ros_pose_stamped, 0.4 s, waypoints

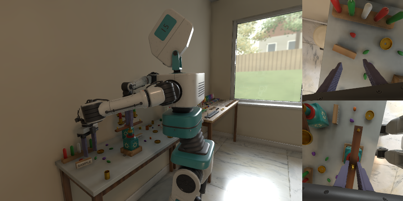R 399 46 199, 0 0 -100, -98 19 0, 23. L 535 275 82, 0 0 -100, 16 -99 0, 67. Base. Camera -227 881 528, 47 -87 -16, -88 -47 -4
right_pose: {position: {x: 0.3993, y: 0.0457, z: 0.1995}, orientation: {x: -0.637, y: 0.771, z: 0.000, w: 0.001}}
right_gripper: {position: 0.0234}
left_pose: {position: {x: 0.5348, y: 0.2749, z: 0.0818}, orientation: {x: -0.997, y: -0.082, z: 0.002, w: 0.000}}
left_gripper: {position: 0.0668}
base: {forward: 0.0000, left: 0.0000, turn_left: 0.000}

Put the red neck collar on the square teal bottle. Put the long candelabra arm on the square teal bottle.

right_pose: {position: {x: 0.3994, y: 0.0455, z: 0.1741}, orientation: {x: -0.637, y: 0.771, z: 0.001, w: 0.001}}
right_gripper: {position: 0.0002}
left_pose: {position: {x: 0.5349, y: 0.2749, z: 0.0819}, orientation: {x: -0.997, y: -0.082, z: 0.002, w: 0.000}}
